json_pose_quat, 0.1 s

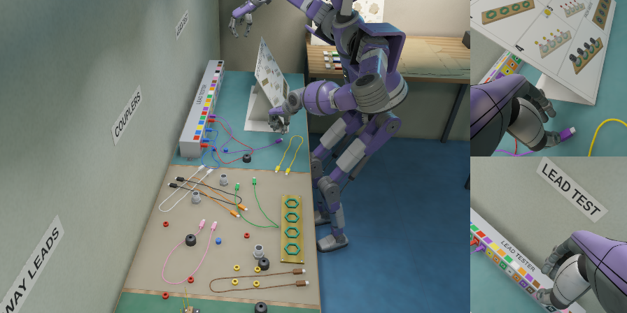R 441 -239 333, 1 0 -100, 99 -17 1, 23, tips 15 28 124, 24 65 125, 6 66 125, -10 40 66. L 377 131 63, 0 0 -100, -42 91 0, 23, tips 15 -28 125, 23 -66 125, 7 -66 126, -10 -40 66. Base. Camera 883 1416 966, -19 -77 -60, -97 24 -1
{"right": {"position": [0.441, -0.239, 0.333], "rotation": [0.005, 0.764, 0.645, 0.003], "gripper": 0.023, "thumb": [0.015, 0.028, 0.124], "index": [0.024, 0.065, 0.125], "middle": [0.006, 0.066, 0.125], "ring": [-0.010, 0.040, 0.066]}, "left": {"position": [0.377, 0.131, 0.063], "rotation": [0.001, 0.215, -0.977, 0.002], "gripper": 0.023, "thumb": [0.015, -0.028, 0.125], "index": [0.023, -0.066, 0.125], "middle": [0.007, -0.066, 0.126], "ring": [-0.010, -0.040, 0.066]}, "base": [0.000, 0.000, 0.000]}

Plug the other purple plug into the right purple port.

{"right": {"thumb": [0.015, 0.027, 0.124], "middle": [0.007, 0.066, 0.125]}, "left": {"position": [0.376, 0.130, 0.053], "rotation": [0.002, 0.210, -0.978, 0.004], "index": [0.023, -0.066, 0.126], "middle": [0.007, -0.065, 0.126], "ring": [-0.010, -0.040, 0.065]}}
